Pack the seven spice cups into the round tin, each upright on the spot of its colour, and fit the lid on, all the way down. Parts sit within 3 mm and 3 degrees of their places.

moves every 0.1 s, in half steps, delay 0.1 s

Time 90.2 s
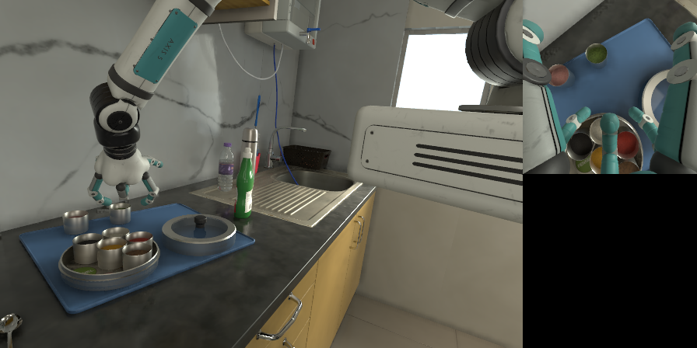C512 R425554427485583554575545452104t500382627i612464630m524533647r512483593l461487646e504433373

R449498591
R453500584
R460508576502500501500
R473522551
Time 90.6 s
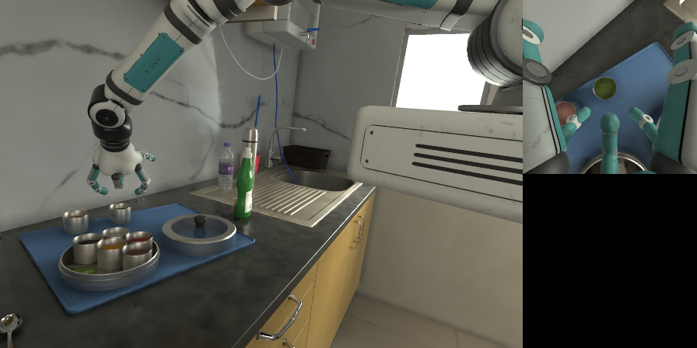C512 R414555446485583554574545451104t500382627i612464630m524533647r512483593l461487646e502448381

R488534527
R495528509
R501518503
R503508499
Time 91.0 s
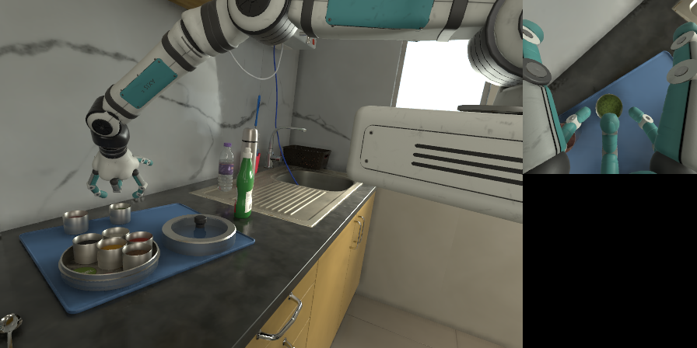C512 R411561452485582555574546451104t500382627i612464630m524533647r512483593l461487646e501458383

hold
hold
hold
R503508499
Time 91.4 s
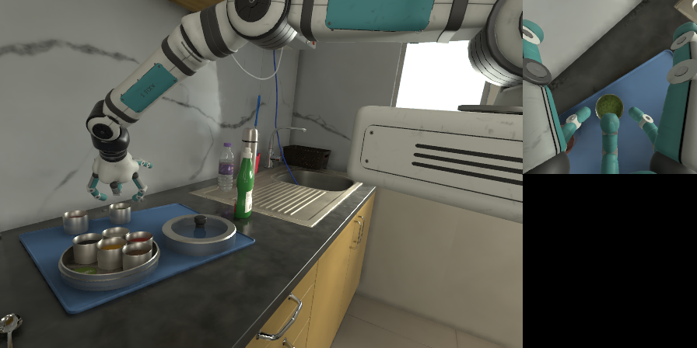C512 R411562452485582555574546451104t500382627i612464630m524533647r512483593l461487646e501458383

R504518497
R504526497
R503526499
R504524500
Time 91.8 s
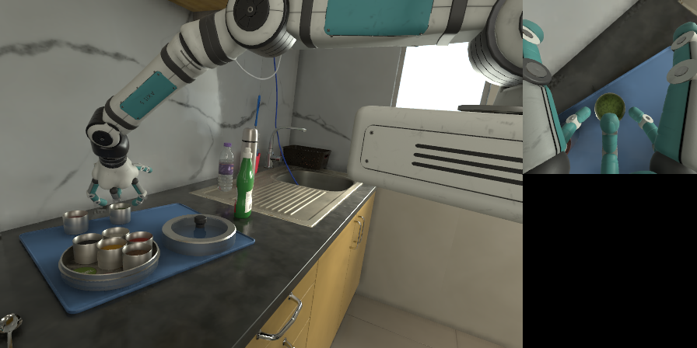C512 R410567452485582555574546451104t500382627i612464630m524533647r512483593l461487646e501463383

R504514500
hold
R503498499
hold
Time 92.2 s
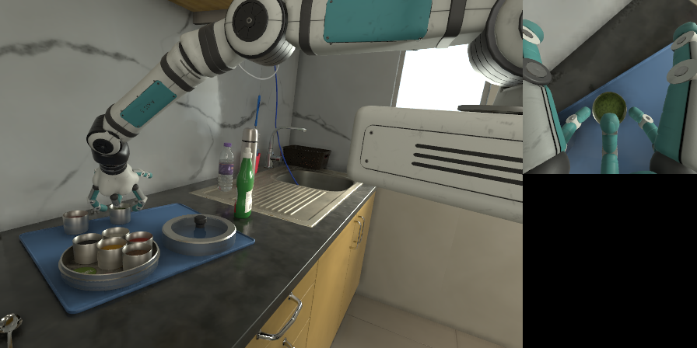C512 R411570452485582555574546451104t500382627i612464630m524533647r512483593l461487646e501465383

hold
Rm496495500l505502501
hold
Rm496495500l506502501
Rm498497500l505502500
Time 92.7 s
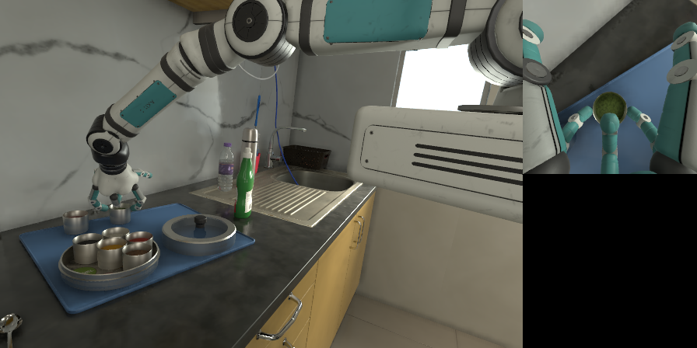C512 R411570452485582555574546451101t500382627i612464630m521529647r512483593l465488647e501465383

Rm497495500l505502499
Rm496494500l508503498
Rm495494499l510504497
Rm494493497
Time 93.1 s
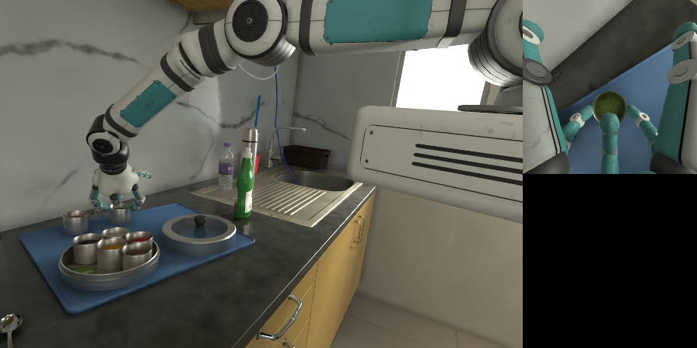C512 R410570452485582555574546451100t500382627i612464630m521527648r512483593l467489647e501465383

Rm493494497l510505496
Rm492495497l509506497
hold
hold
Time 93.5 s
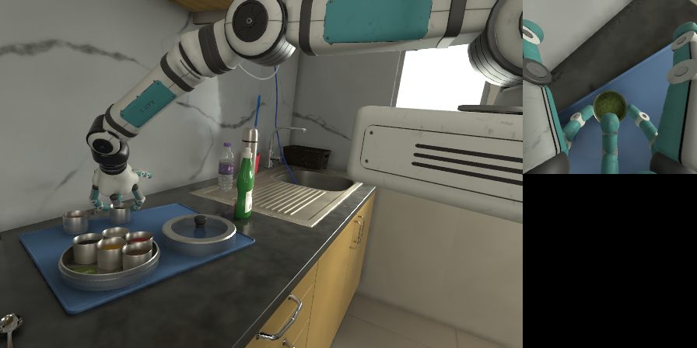C512 R410570452485582555574546451100t500382627i612464630m521528648r512483593l468489647e501465383

R504482500
R503464499
R503436499
R506420489
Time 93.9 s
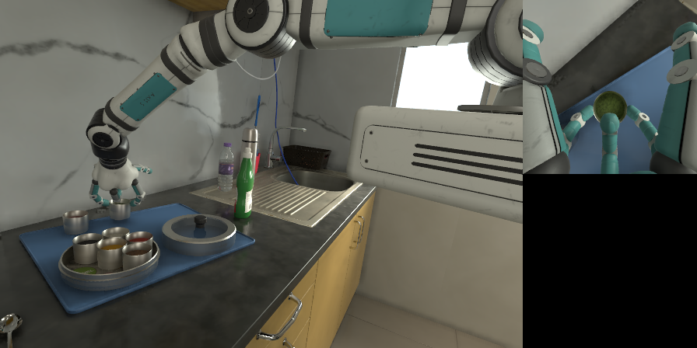C512 R411563451485582555574546451100t500382627i612464630m521528648r512483593l468489647e501459383

R509424462
R515444429
R520470407500498500500
R522488399502498501500
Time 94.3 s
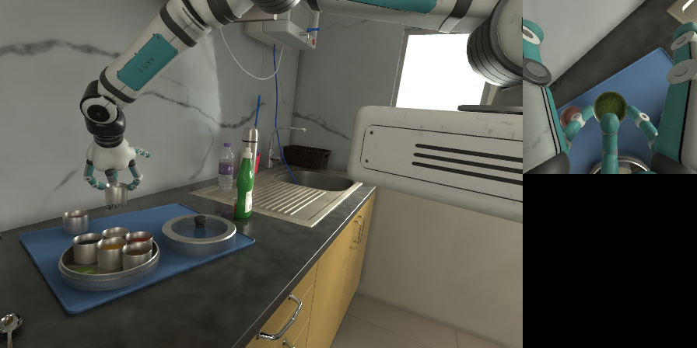C512 R413551438484582555574547452100t500382627i612464630m521528648r512483593l468489647e502441376

R523498397
R521498398501498498500
R522498399501498498500
R523498397502498501500
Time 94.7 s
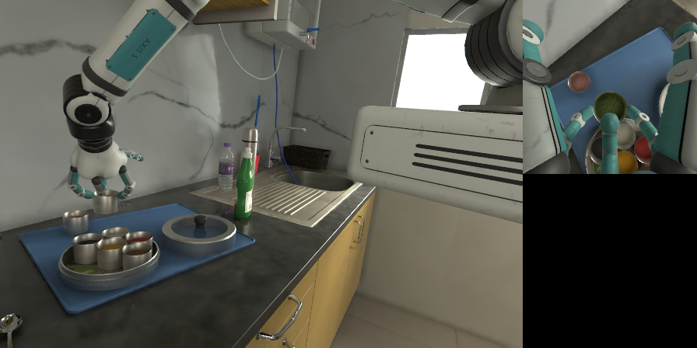C512 R417551416483581556575547454100t500382627i612464630m521528648r512483593l468489647e502432365

R521498396
R521498398
R519498404
R519500413500498500500
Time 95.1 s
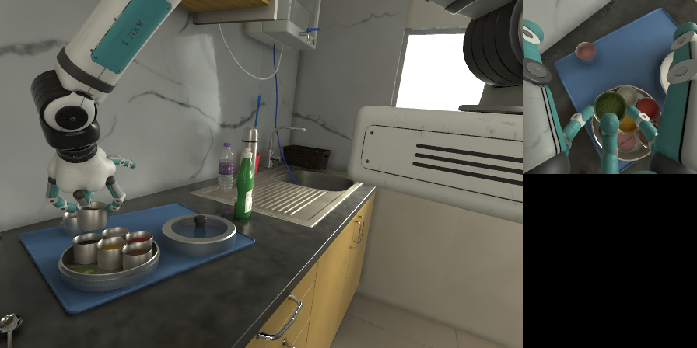C512 R421551394482581557575548455100t500382627i612464630m521528648r512483593l468489647e503427354

R515506433
R513514455
R508518477
R504514493
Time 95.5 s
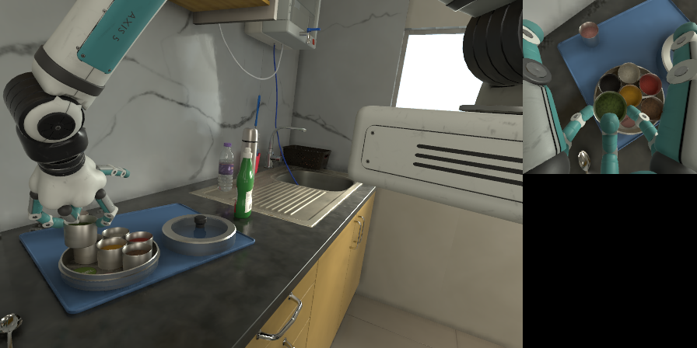C512 R423554383482580557575548456100t500382627i612464630m521528648r512483593l468489647e503428348

R502508501
hold
hold
hold
R503512499
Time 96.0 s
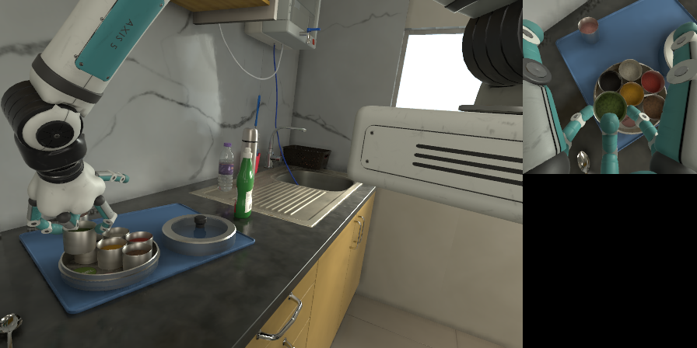C512 R422555384482581556576548455100t500382627i612464630m521528648r512483593l468489647e502429348

R503526499
R502538501
R502540501500500500500
R504536500
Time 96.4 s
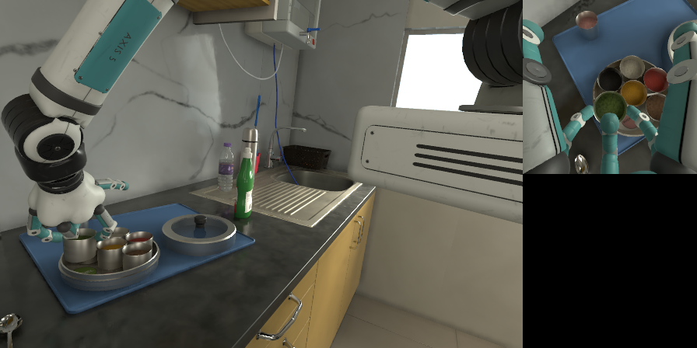C512 R422562384482581556576548455100t500382627i612464630m521528648r512483593l468489647e500434348

R504528500
R503518499
R503512499
R503504499
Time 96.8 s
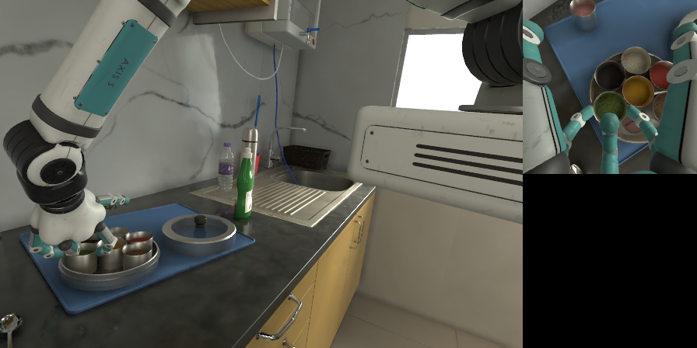C512 R422568384482581556576548455100t500382627i612464630m521528648r512483593l468489647e498438348

hold
hold
Rm504506500l494498500
Rm504505500l495498499
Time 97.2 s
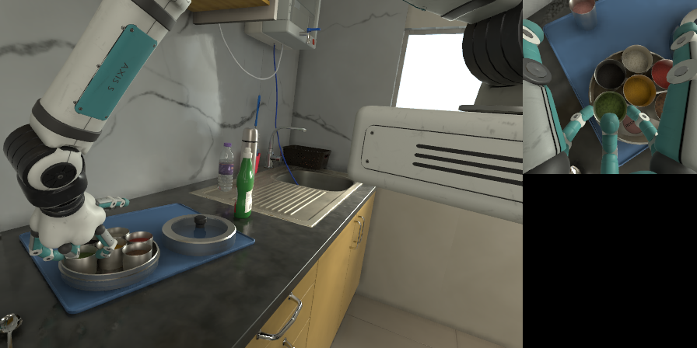C512 R422569383482581556576548455101t500382627i612464630m521529648r512483593l467489647e498438348

Rm504505500
Rl495498500
R502498501m500500499l497499500
hold
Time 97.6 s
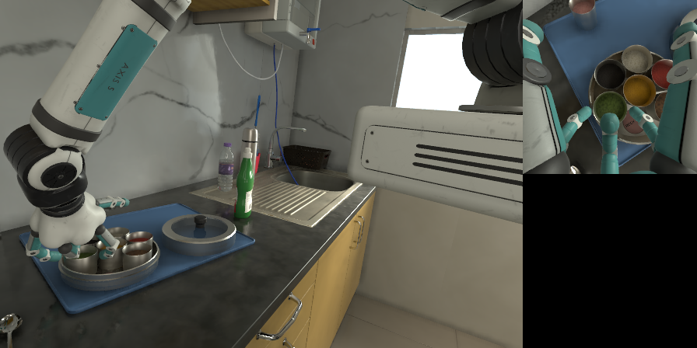C512 R422569384482581556576548455105t500382627i612464630m525533648r512483593l461487647e498438348

hold
Rl500501500
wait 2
R504482497
R505466496
R500442500
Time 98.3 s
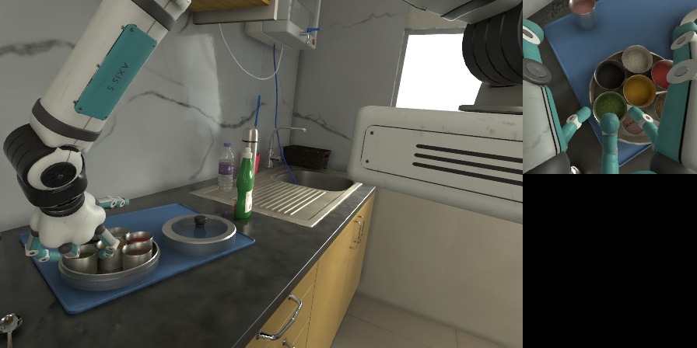C512 R422567383482581556576548455104t500382627i612464630m524533647r512483593l461488647e499436348

R493430510500498500500
R474444540498494499500
R458470570498490499500
R449490586498488499500
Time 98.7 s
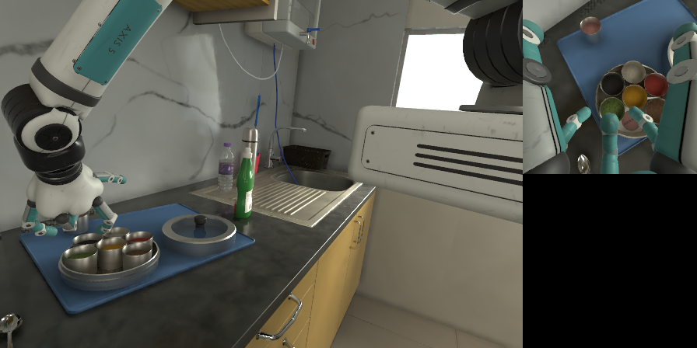C512 R418555389481581555577547458104t500382627i612464630m524533647r512483593l461488647e501431353

R449496588500486500500
R449496588499486502500
R449496586497486501500
R449496586497486501500
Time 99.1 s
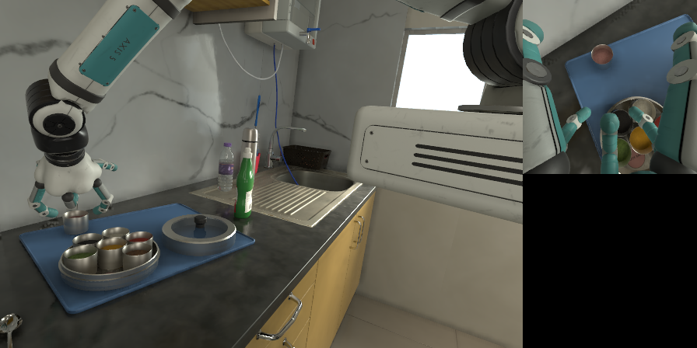C512 R406555408476582552581546465104t500382627i612464630m524533647r512483593l461488647e499439363

R449498586500488500500
R452500581500490500500
R458506570499492502500
R472518548
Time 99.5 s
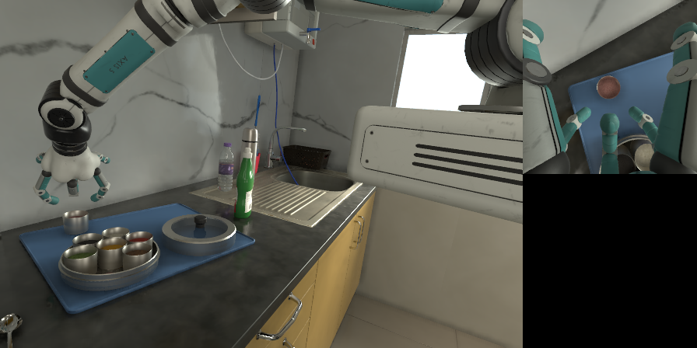C512 R395555426473583549584545471104t500382627i612464630m524533647r512483593l461488647e498454372

R488530527
R497528510502500501500
R501518503
R503508499
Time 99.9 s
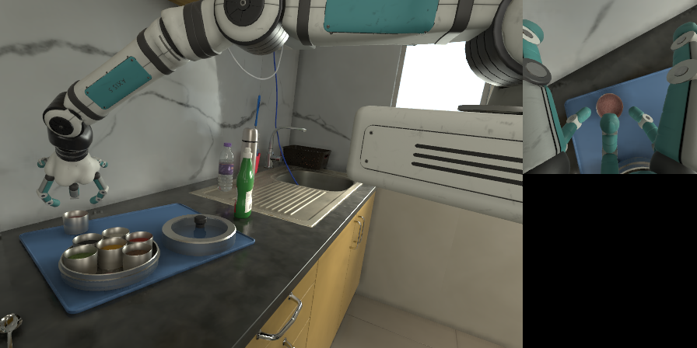C512 R392561431472583549585545472104t500382627i612464630m524533647r512483593l461488647e498464374

hold
R503498499
hold
hold
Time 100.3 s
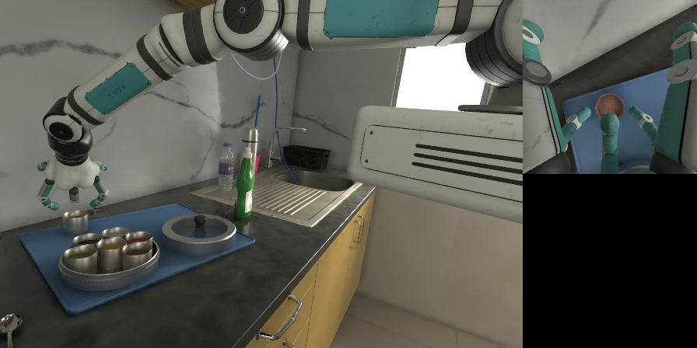C512 R392562431472583549584546472104t500382627i612464630m524533647r512483593l461488647e497465374

hold
R504506500
R504516500
R504526500
R504528500
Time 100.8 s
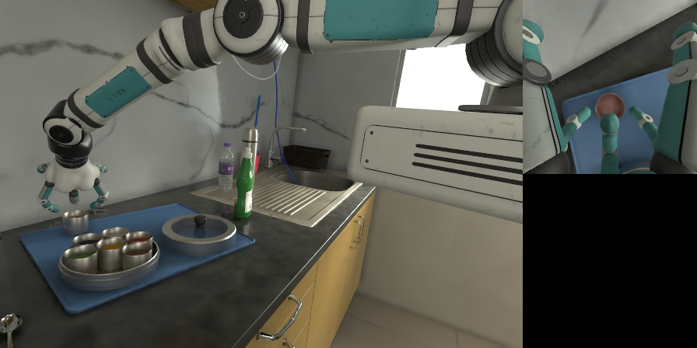C512 R392565431472582549584546472104t500382627i612464630m524533647r512483593l461488647e498468374

R504522500
R505514498
hold
hold
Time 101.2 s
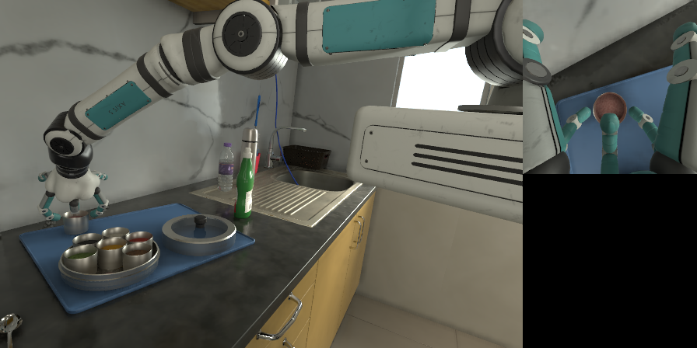C512 R392570431472583549584546472104t500382627i612464630m524533647r512483593l461488647e498472374

hold
Rm495494500l506502500
hold
Rl507502500
Rm497496499
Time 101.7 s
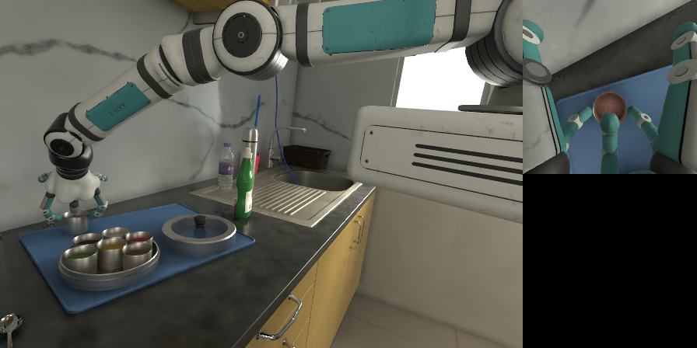C512 R392570431472582549584546472100t500382627i612464630m521529647r512483593l465489647e498472374

Rm496495498l507502499
Rm495494497l508502499
Rm494493497l509503498
Rm493493497l510504497
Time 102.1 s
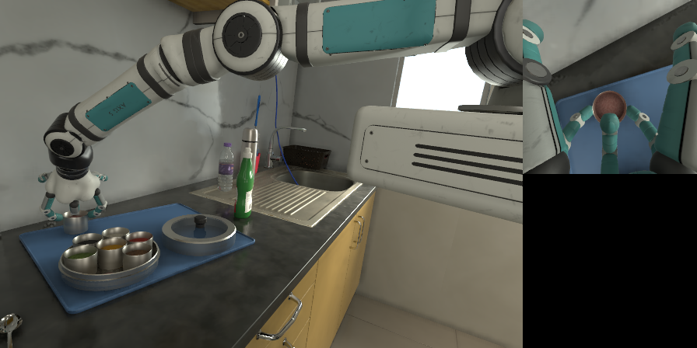C512 R392570431472583549584546472100t500382627i612464630m521527647r512483593l467488648e498472374

Rm492493496l509506496
Rm491493496l508507496
hold
hold
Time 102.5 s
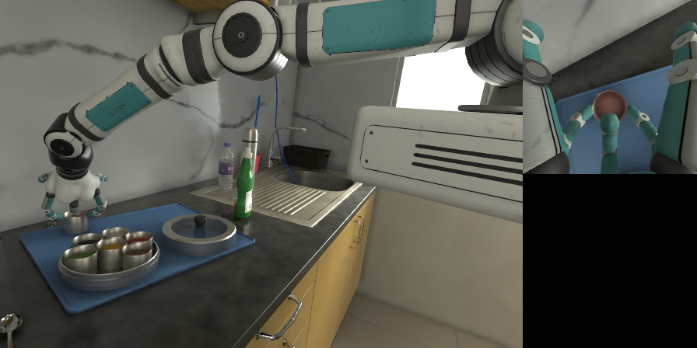C512 R392570431472583549584546472099t500382627i612464630m520527647r512483593l467489647e498472374

R503482499
R503464499
R504436500
R510420494500502500500
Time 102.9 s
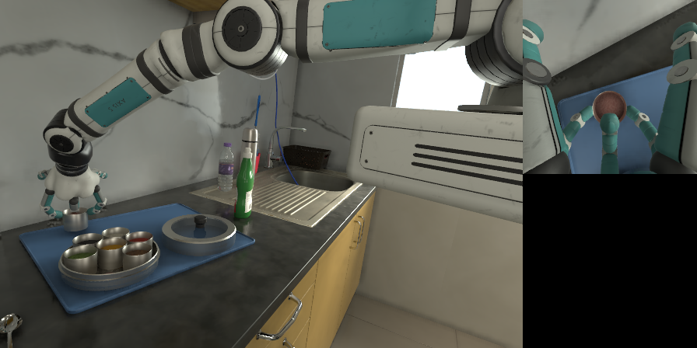C512 R392565431472582549584546472099t500382627i612464630m520527647r512483593l467490647e497465374

R526426473500504500500
R544446451500506500500
R559466436502510501500
R568484428502512501500
